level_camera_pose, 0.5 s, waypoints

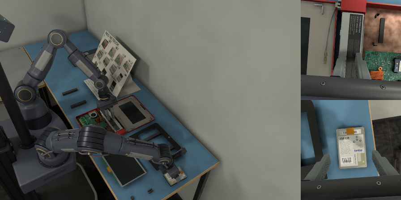R 163 1104 669, 30 93 18, 51 0 -86, 84. L -177 1115 1029, 21 93 -31, -82 0 -57, 17. Base. Camera 1160, 3 68 73, 100 -5 0
R541776417530593518551500414084 L456779507521593469418500443017 B500500500

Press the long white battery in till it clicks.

R541776417531593519552501414084 L456783507521592468418499443016
